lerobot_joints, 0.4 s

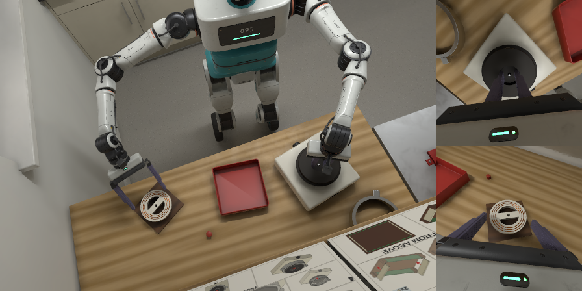R joints 50 74 -50 77 -79 50 -31, 601 -485 73, 64 27 -72, 39 -92 0, 128. L joints 94 16 -89 48 -89 95 13, 616 166 111, 0 0 -100, -33 -95 0, 29. Torso joints 359. Base. Camera 899 -143 1181, -37 -3 -93, 17 98 -10
{"right_j1.pos": 50.3, "right_j2.pos": 73.6, "right_j3.pos": -50.0, "right_j4.pos": 76.9, "right_j5.pos": -78.9, "right_j6.pos": 49.6, "right_j7.pos": -31.5, "right_grip.pos": 100, "left_j1.pos": 94.2, "left_j2.pos": 16.2, "left_j3.pos": -88.9, "left_j4.pos": 48.3, "left_j5.pos": -88.6, "left_j6.pos": 94.5, "left_j7.pos": 13.2, "left_grip.pos": 23, "t1.pos": 359.0, "forward.pos": 0.0, "left.pos": 0.0, "turn_left.pos": 0.0}

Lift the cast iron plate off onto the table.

{"right_j1.pos": 50.1, "right_j2.pos": 74.1, "right_j3.pos": -50.0, "right_j4.pos": 77.4, "right_j5.pos": -78.7, "right_j6.pos": 49.3, "right_j7.pos": -31.4, "right_grip.pos": 100, "left_j1.pos": 96.8, "left_j2.pos": 17.8, "left_j3.pos": -88.0, "left_j4.pos": 50.5, "left_j5.pos": -87.6, "left_j6.pos": 97.3, "left_j7.pos": 13.9, "left_grip.pos": 35, "t1.pos": 359.0, "forward.pos": 0.0, "left.pos": 0.0, "turn_left.pos": 0.0}
